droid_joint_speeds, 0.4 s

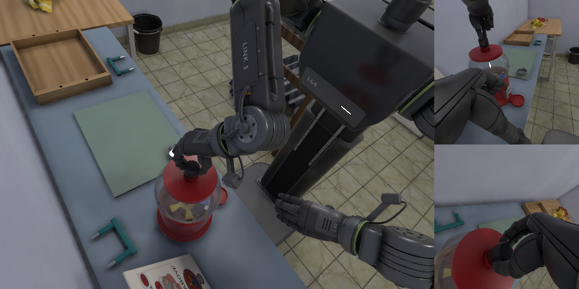R joints 125 -3 -131 87 104 -81 134, 531 -29 1067, 1 0 -100, 50 -87 0, 26, tips 12 19 105, 19 57 105, 5 58 105, -8 36 47, -18 35 42. L joints 100 76 -110 125 127 -46 -9, 364 163 1041, -43 -38 -82, -65 76 0, 81, tips 13 10 103, 18 -89 104, 3 -90 105, -11 -90 102, -24 -88 86. Torso joints 764. Base. Camera 704 176 1528, -45 -39 -80, -80 59 16

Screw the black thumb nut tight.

[0.05, 0.10, 0.02, 0.20, -0.19, 0.18, -0.18, 0.65, -0.010, -0.041, 0.009, 0.002, 0.013, 0.003, 0.000, 0.016, 0.005, 0.000, 0.000, 0.000, 0.000, 0.000, 0.000, 0.00, 0.00, 0.00, 0.00, 0.00, 0.00, 0.00, 0.00, 0.000, 0.000, 0.000, 0.000, 0.000, 0.000, 0.000, 0.000, 0.000, 0.000, 0.000, 0.000, 0.000, 0.000, 0.000, 0.000, 0.000, 0.000, 0.000]
